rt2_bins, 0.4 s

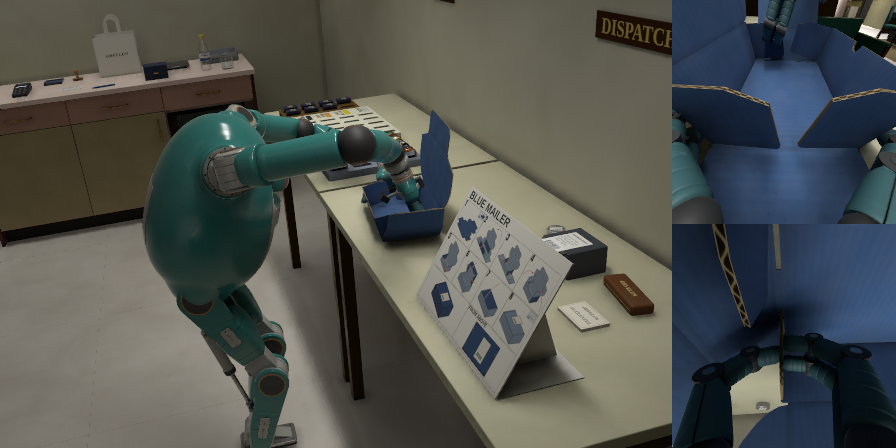R 556 -124 44, 34 -2 -94, 2 100 -1, 0, tips 0 -10 129, 12 6 130, -12 4 130. L 527 105 27, -2 -93 -37, -100 3 -1, 126, tips 0 101 126, 12 -100 130, -12 -92 135. Base. Camera 137 -1888 879, 9 91 -41, 99 -13 -9

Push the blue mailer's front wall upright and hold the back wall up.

0 128 128 128 128 128 128 255 128 128 128 128 128 128 128 128 128 129 128 129 128 129 128 0 128 120 133 128 135 132 128 138 133 128 128 128
